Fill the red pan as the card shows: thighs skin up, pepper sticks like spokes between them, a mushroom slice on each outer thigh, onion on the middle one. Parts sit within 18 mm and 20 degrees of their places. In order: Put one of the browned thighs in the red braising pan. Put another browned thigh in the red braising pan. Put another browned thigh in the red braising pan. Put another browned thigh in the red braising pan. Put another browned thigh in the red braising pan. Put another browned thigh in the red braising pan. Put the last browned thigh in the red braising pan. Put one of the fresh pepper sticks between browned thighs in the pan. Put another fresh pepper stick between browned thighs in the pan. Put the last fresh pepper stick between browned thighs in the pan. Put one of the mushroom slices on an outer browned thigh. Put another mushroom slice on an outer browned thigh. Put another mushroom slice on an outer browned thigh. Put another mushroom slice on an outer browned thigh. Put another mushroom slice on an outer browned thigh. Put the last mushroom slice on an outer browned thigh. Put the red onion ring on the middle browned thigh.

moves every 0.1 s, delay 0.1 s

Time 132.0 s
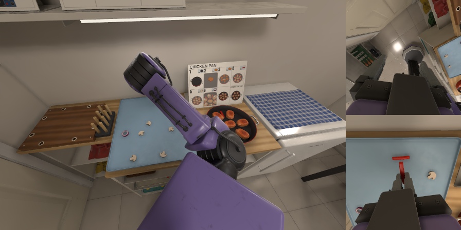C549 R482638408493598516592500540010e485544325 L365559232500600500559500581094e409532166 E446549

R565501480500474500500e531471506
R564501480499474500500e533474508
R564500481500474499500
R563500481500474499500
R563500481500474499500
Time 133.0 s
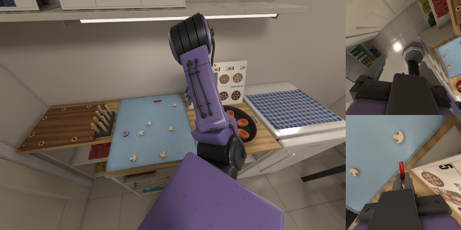C549 R534639393483598507541500591010e516528333 L365559232500600500559500581094e409532166 E446549

R565500486500474499500
R565501486500475499500
R565501487500475499500e539504508
R565500488500475500500e539507508
R565500488500474500500e538509508
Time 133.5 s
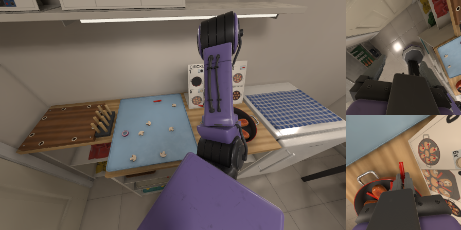C549 R558639388482598502510500600010e530528336 L365559232500600500559500581094e409532166 E446549

R565500488500474500500e533512509
R565501488500474499500e529516511
R566501488500474499500e529517510
R565500488500475499500e533517507
R565500488500475500500e532520508
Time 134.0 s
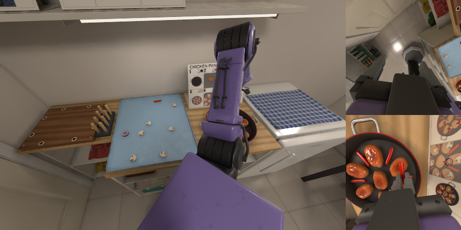C549 R584639383483598495473500596010e544533340 L365559232500600500559500581094e409532166 E446549

R565501488500475500500e529524509
R561505489500476500500e529526508
R553511490500479499500e527527507
R539516493500484499500e519525507
R524518495e511522508
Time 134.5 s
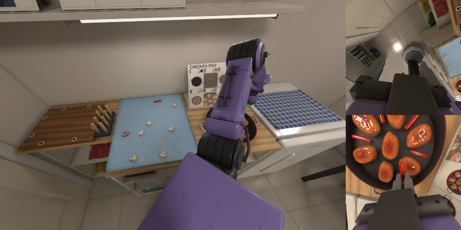C549 R610641379485598489441500581010e558545343 L365559232500600500559500581094e409532166 E446549

R511514498501496499500e505515507
Re501507504
R501503500
hold
R500500500500500500500
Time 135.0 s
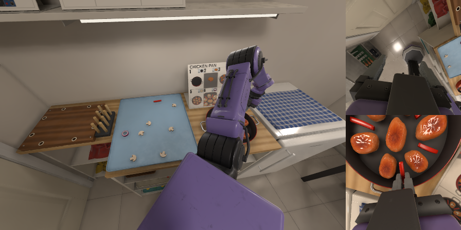C549 R613645378486599489439500579010e560548345 L365559232500600500559500581094e409532166 E446549

R500500500
hold
R500501500
R500504500
R500508500
R500515500
R500520500
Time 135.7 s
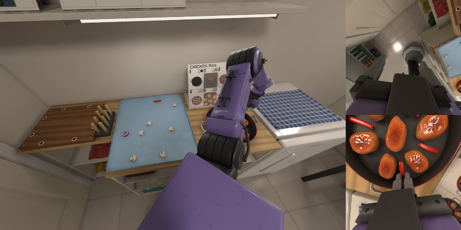C549 R613647378486598489438500579010e560550345 L365559232500600500559500581094e409532166 E446549

R500521500
R500520500
R500515500
R500510500
R499506500
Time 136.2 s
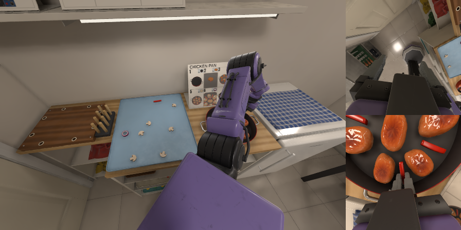C549 R613654378486598489438500579010e562553346 L365559232500600500559500581094e409532166 E446549

R500503500500500500510
R500502500
hold
hold
R500499500
